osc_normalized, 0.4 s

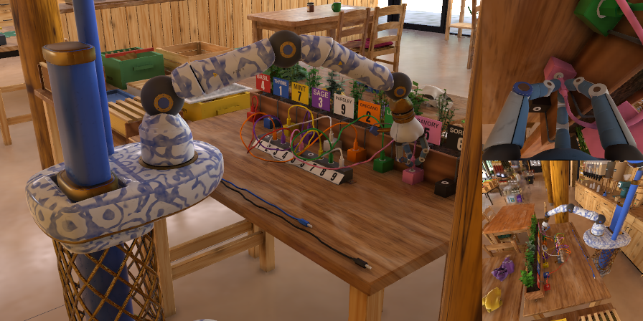R 693 -305 887, 32 -3 -95, 95 3 32, 6, tips 0 -12 143, 9 7 145, -9 5 146. Base. Camera -529 -1229 1505, 52 77 -38, 82 -57 -4

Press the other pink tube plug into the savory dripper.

[0.001, 0.001, -0.040, 0.000, 0.000, 0.000, 0.48, 0.000, 0.000, 0.000, 0.000, 0.000, 0.000, 0.000, 0.000, 0.000, 0.000, 0.000, 0.000]
